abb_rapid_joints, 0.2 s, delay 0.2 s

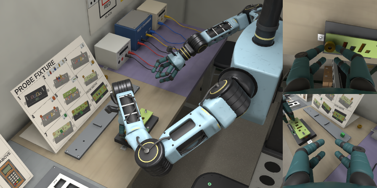R joints 40 64 -69 127 40 -29 113, 455 -83 113, 53 63 -57, 77 -64 0, 25, tips 19 -20 131, 19 20 131, -19 21 131, -19 -21 131. L joints 41 53 -52 109 69 -99 146, 405 234 64, -14 -2 -99, 15 -99 0, 24, tips 19 20 131, 19 -20 131, -19 -18 131, -19 19 131. Torso joints 709. Base. Camera -65 999 1080, 36 -65 -67, -87 -49 0
T_ROB_R: MoveAbsJ [40.0,64.2,-69.1,126.9,40.1,-29.0,112.5], vmax, fine, tool0;
T_ROB_R: g_MoveTo 24.6;
T_ROB_R: Set_thumb [18.6,-20.4,130.8];
T_ROB_R: Set_index [18.6,20.4,130.8];
T_ROB_R: Set_middle [-18.6,21.0,131.2];
T_ROB_R: Set_ring [-18.6,-20.7,131.1];
T_ROB_L: MoveAbsJ [41.2,52.5,-52.3,109.3,69.4,-99.4,145.6], vmax, fine, tool0;
T_ROB_L: g_MoveTo 24.0;
T_ROB_L: Set_thumb [18.5,20.0,131.2];
T_ROB_L: Set_index [18.6,-20.1,131.1];
T_ROB_L: Set_middle [-18.6,-18.0,131.0];
T_ROB_L: Set_ring [-18.6,19.0,130.8];
Set_torso [709.2];
Set_base [0.0,0.0,0.0];

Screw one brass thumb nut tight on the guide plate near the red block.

T_ROB_R: g_MoveTo 24.4;
T_ROB_R: Set_ring [-18.6,-20.7,131.2];
T_ROB_L: MoveAbsJ [44.1,52.7,-56.3,109.2,67.6,-100.5,117.9], vmax, fine, tool0;
T_ROB_L: g_MoveTo 4.8;
T_ROB_L: Set_thumb [18.5,-0.9,122.1];
T_ROB_L: Set_index [18.6,10.6,115.4];
T_ROB_L: Set_middle [-18.6,12.1,115.4];
T_ROB_L: Set_ring [-18.6,-10.9,115.7];
Set_base [-0.1,0.0,0.0];
